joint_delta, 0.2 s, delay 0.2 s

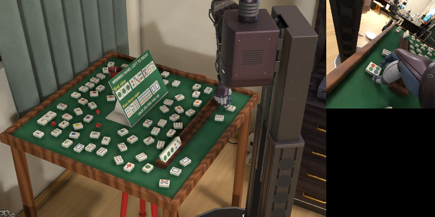R joints -24 76 -73 78 18 40 12, 2 -365 21, -22 14 -97, 53 85 1, 15, tips 13 19 105, 13 56 106, 5 37 62, -8 33 55, -18 33 49. Torso joints 773. Base. Camera 476 1558 1367, -8 -82 -57, -100 10 0

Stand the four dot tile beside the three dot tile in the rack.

R457557517580563500428485t502519494i503482494m500500496r500500497l501501497 B500500500
